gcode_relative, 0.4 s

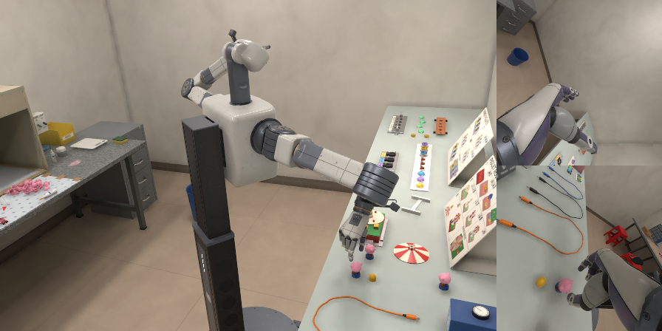R 256 -385 97, 0 0 -100, -94 -35 0, 33, tips 15 13 124, 15 80 125, 6 43 74, -10 40 66, -21 39 59. L 377 445 661, 99 10 3, 8 -93 36, 96, tips 15 12 123, 21 -106 124, 4 -106 125, -13 -107 122, -28 -104 102. Base. Camera -532 -1302 990, 37 83 -42, 89 -44 -8

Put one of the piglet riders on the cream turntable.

T1 G91 G1 X1.3 Y-1.0 Z-38.1 A0.0 B0.0 C0.0 S33.3
